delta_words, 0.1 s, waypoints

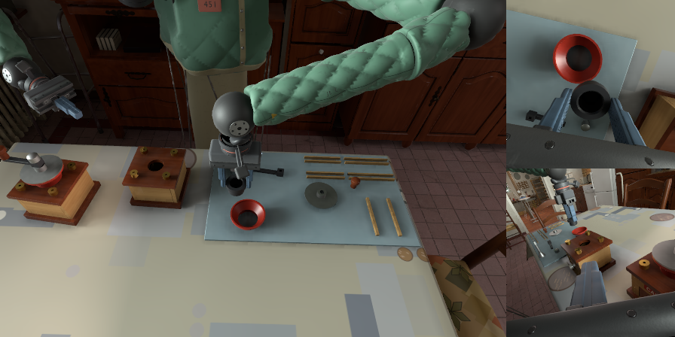R -459 531 651, 82 22 -53, -54 0 -84, 0. L -23 584 468, 0 100 0, -100 0 4, 51. Base. Camera 716, 2 75 66, 100 -3 0

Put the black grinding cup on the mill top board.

R right 1 tipaway 0 open 1 L left 69 up 19 away 24 ccw 1 close 12 B500500500
